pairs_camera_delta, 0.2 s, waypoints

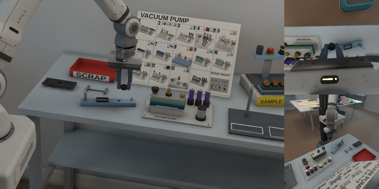R -63 -31 1653, -6 88 47, -99 -10 5, 24. Base. Camera 863, 7 -88 -46

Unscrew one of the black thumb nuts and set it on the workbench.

position x=-13 y=+37 z=+19 rotation rx=-0.1 ry=+2.9 rz=+1.9 grip=-9
